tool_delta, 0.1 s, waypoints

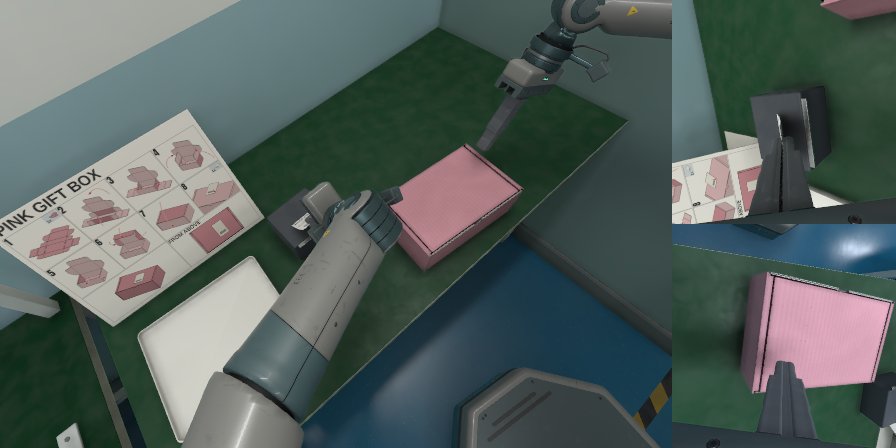R 254 546 475, -35 91 -24, -75 -42 -50, 0. L -112 559 319, -43 77 48, 51 64 -57, 0. Base. Camera 1441, -10 87 48, 99 12 0

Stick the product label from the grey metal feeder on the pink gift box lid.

R500500500 L500464481500499499499 B500500500
